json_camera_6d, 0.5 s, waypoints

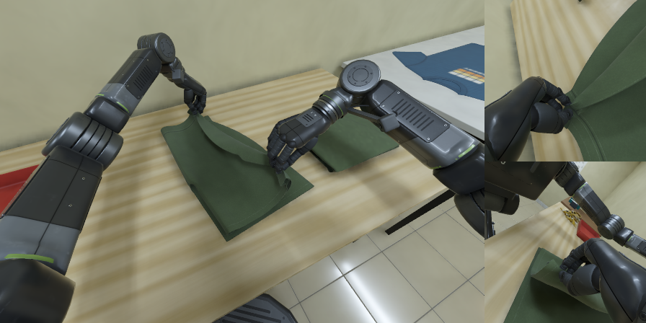R 95 12 430, -28 74 61, -84 13 -53, 0, tips 17 48 121, 20 61 126, 4 56 124, -12 53 122, -28 55 109. L -175 -181 670, -22 68 70, -82 27 -51, 0, tips 19 -48 121, 24 -60 126, 3 -51 123, -12 -51 122, -28 -52 109. Base. Head 11 40. Camera 456, -3 -65 -76
{"right": {"position": [0.095, 0.012, 0.430], "rotation": [0.473, 0.661, -0.582, -0.836, 0.129, -0.533], "gripper": 0.000, "thumb": [0.017, 0.048, 0.121], "index": [0.020, 0.061, 0.126], "middle": [0.004, 0.056, 0.124], "ring": [-0.012, 0.053, 0.122], "little": [-0.028, 0.055, 0.109]}, "left": {"position": [-0.175, -0.181, 0.670], "rotation": [0.535, 0.684, -0.495, -0.815, 0.266, -0.514], "gripper": 0.000, "thumb": [0.019, -0.048, 0.121], "index": [0.024, -0.060, 0.126], "middle": [0.003, -0.051, 0.123], "ring": [-0.012, -0.051, 0.122], "little": [-0.028, -0.052, 0.109]}, "base": [0.000, 0.000, 0.000], "head": [0.200, 0.699]}

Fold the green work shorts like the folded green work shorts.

{"right": {"position": [0.128, 0.029, 0.476], "rotation": [0.473, 0.664, -0.580, -0.820, 0.091, -0.565], "gripper": 0.000, "thumb": [0.021, 0.078, 0.101], "index": [0.020, 0.035, 0.114], "middle": [0.005, 0.047, 0.119], "ring": [-0.012, 0.053, 0.122], "little": [-0.028, 0.056, 0.109]}, "left": {"position": [-0.168, -0.170, 0.686], "rotation": [0.532, 0.699, -0.477, -0.807, 0.248, -0.536], "gripper": 0.000, "thumb": [0.021, -0.079, 0.101], "index": [0.019, -0.034, 0.115], "middle": [0.004, -0.044, 0.119], "ring": [-0.012, -0.051, 0.122], "little": [-0.028, -0.052, 0.109]}, "base": [0.000, 0.000, 0.000], "head": [0.198, 0.702]}
